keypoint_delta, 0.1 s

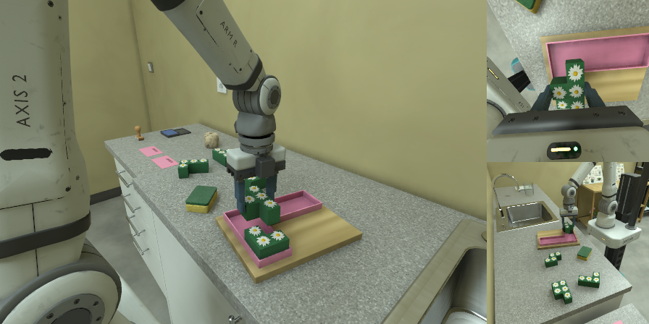R 23 296 469, 0 100 0, 90 0 45, 60. Camera 401, 0 40 92, 100 1 0

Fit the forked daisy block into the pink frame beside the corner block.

R500502500504501503496500499
